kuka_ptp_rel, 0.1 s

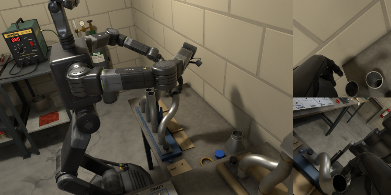R joints 89 23 -93 73 -66 115 43, 433 -153 262, 0 0 -100, -98 -20 0, 19, tips 16 23 124, 16 69 125, 6 45 63, -10 42 56, -22 42 51. L joints 81 47 -109 81 52 -38 59, 584 293 118, 0 0 -100, -100 0 0, 36, tips 15 -11 124, 15 -82 125, 6 -44 74, -10 -41 66, -22 -39 59. Torso joints 368. Base. Camera 69 -1062 876, 19 82 -53, 94 -31 -13

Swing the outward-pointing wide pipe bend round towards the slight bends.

R: PTP_REL {A1 1.79, A2 -1.10, A3 -2.23, A4 2.06, A5 0.85, A6 -0.56, A7 -1.67}
R: GRIP(3.7)
L: PTP_REL {A1 0.38, A2 0.20, A3 0.03, A4 0.36, A5 0.25, A6 -0.29, A7 -0.18}
L: GRIP(36.2)
SET_torso({t1 -3.0})
